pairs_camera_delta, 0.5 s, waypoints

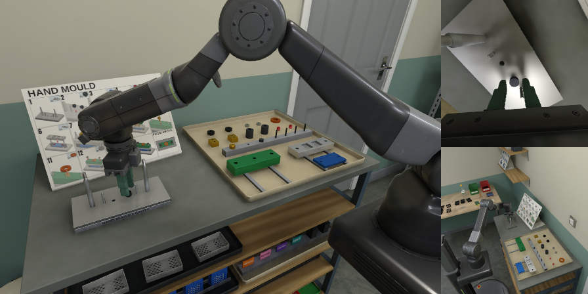R -253 109 721, -2 88 48, 3 -48 88, 27. Base. Camera 499, 3 -88 -48

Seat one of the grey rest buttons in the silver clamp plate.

position x=+0 y=-4 z=-2 rotation rx=+0.0 ry=+0.0 rz=+0.0 grip=-27 | base forward=+0 left=+0 turn_left=+0.0
